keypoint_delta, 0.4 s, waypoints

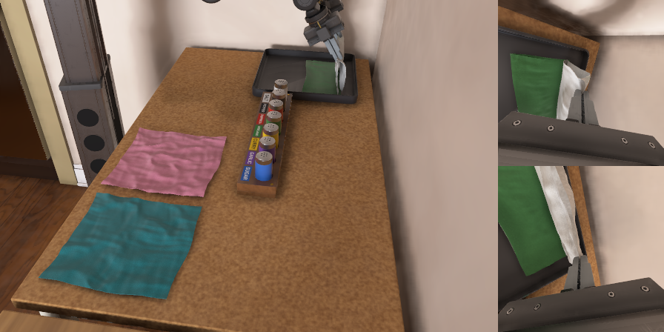R 273 551 1279, 53 85 -9, 84 -53 -13, 2. L 301 550 1456, 53 85 -9, 83 -53 -14, 2. Base. Camera 677, 0 61 80, 100 0 0

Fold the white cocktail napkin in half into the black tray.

R476520504504497499497502500 L477520505505497499497502500 B500500500
